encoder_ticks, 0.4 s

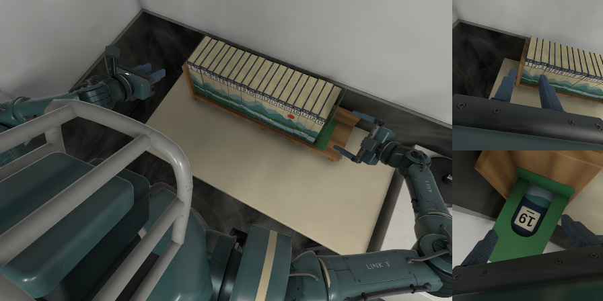R joints 75 69 -107 68 -3 50 28, 537 -388 913, 51 74 -44, -77 17 -62, 110. L joints 69 65 -64 139 37 -73 -115, 479 200 1097, 85 -14 -51, -17 -99 -1, 39. Torso joints 417. Base. Camera 79 -181 1695, 34 17 -92, 30 -95 -7
2906,2838,829,2825,2015,2622,2362,110,2830,2789,1321,3627,2464,1221,737,39,417,0,0,2048

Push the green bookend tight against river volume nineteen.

2904,2830,832,2813,2016,2623,2362,110,2830,2789,1321,3626,2464,1222,737,39,417,0,0,2048
